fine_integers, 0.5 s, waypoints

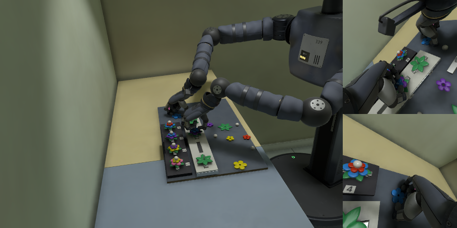R 625 -255 5, 0 0 -100, 71 -70 0, 22, tips 16 21 107, 16 73 108, 6 43 74, -10 40 66, -22 39 59. L 638 -53 43, 0 0 -100, -81 58 0, 9, tips 17 -30 106, 18 -63 108, 6 -43 71, -9 -41 63, -21 -40 57. Camera 1059 810 667, -31 -82 -49, -91 40 -9
62494,-25539,489,-28963,-12145,-61,2240,1631,2083,10654,1649,7302,10758,619,4345,7384,-996,4008,6580,-2179,3895,5929,63785,-5349,4263,14370,-27925,-78,855,1737,-2954,10642,1772,-6276,10791,647,-4340,7134,-948,-4052,6305,-2139,-3976,5720

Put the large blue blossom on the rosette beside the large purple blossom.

62477,-25516,348,-28938,-12147,-25,1803,1622,2195,10655,1749,6802,10758,621,4346,7395,-990,4010,6537,-2156,3892,5925,63819,-5367,4165,14373,-27924,-84,1925,1638,-2207,10631,1676,-7248,10777,644,-4353,7190,-948,-4052,6405,-2139,-3976,5820
